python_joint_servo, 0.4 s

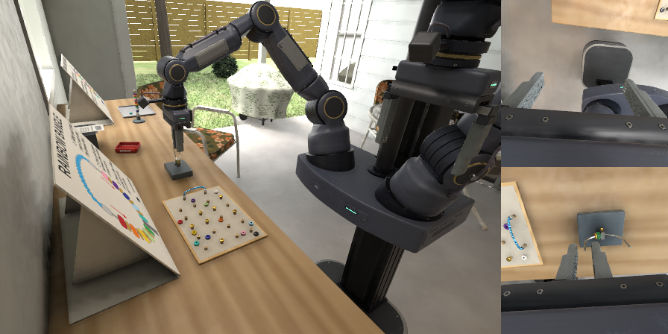R joints 20 34 13 80 -30 66 3, 524 -345 112, 0 0 -100, 0 -100 0, 19. L joints -25 -4 -11 100 -20 90 15, 341 243 305, 0 0 -100, 0 -100 0, 110. Torso joints 527. Base. Camera 765 431 466, -49 -74 -47, -85 53 5
right.servo_j([0.346, 0.588, 0.226, 1.398, -0.518, 1.159, 0.050])
right.gripper.move(0.019)
left.servo_j([-0.438, -0.071, -0.188, 1.738, -0.352, 1.565, 0.270])
left.gripper.move(0.110)
torso.move(0.527)
base.move(0.000, 0.000, 0.000)

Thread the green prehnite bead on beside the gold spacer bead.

right.servo_j([0.241, 0.591, 0.241, 1.461, -0.535, 1.146, 0.124])
